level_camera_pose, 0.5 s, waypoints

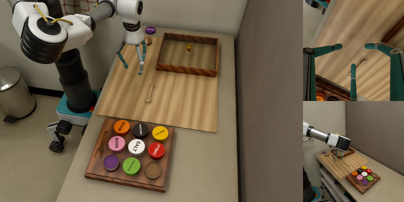R -72 781 833, 1 100 -1, 100 -1 -8, 70, tips 0 -41 200, 36 21 200, -36 20 199. Base. Camera 870, 0 78 63, 100 1 0
R482695458501600499600499492070t500500500i500500500m500500500 B500500500

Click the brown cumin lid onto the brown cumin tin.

R490697512500600499598499482070
